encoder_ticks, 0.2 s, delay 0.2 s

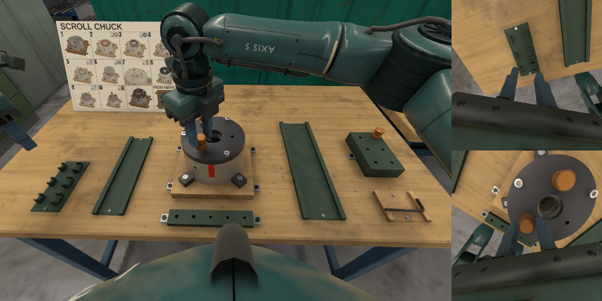R joints 97 2 -89 81 -83 93 -152, 436 67 1023, 0 0 -100, 77 -63 0, 32. L joints 81 79 -69 101 -90 101 -8, 409 443 1027, 1 0 -100, -49 -87 -1, 29. Torso joints 403. Base. Head 2 47. Camera 109 2 1330, 68 2 -73, 3 -100 0
3150,2076,1038,2968,1099,3104,318,32,2966,2952,1264,3196,1026,3201,1953,29,403,0,0,2048,2066,2583

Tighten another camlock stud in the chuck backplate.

3151,2075,1037,2968,1101,3103,373,13,2966,2952,1264,3196,1026,3201,1953,29,403,0,0,2048,2067,2583
